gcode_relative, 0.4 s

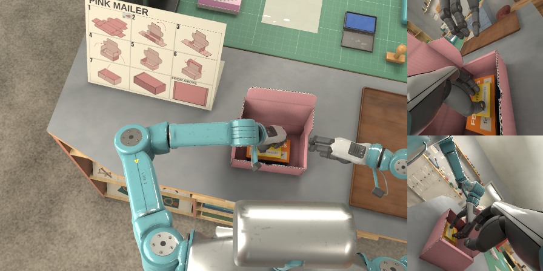R 429 -123 142, 23 54 -81, 13 81 57, 31, tips 15 24 124, 21 70 126, 4 70 125. L 458 2 48, 0 0 -100, -57 82 0, 25, tips 15 -27 123, 21 -67 125, 4 -68 125. Base. Camera -30 147 1283, 37 4 -93, 14 -99 1

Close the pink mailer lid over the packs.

T1 G91 G1 X30.2 Y-25.4 Z9.3 A-3.4 B6.0 C7.2 S30.4
T2 G91 G1 X-0.8 Y-1.2 Z11.6 A0.0 B0.0 C0.0 S32.3
T2 M100 (thumb) 0.0 2.9 0.8
T2 M100 (index) 0.0 -2.5 0.6
T2 M100 (middle) 0.0 -3.0 0.9
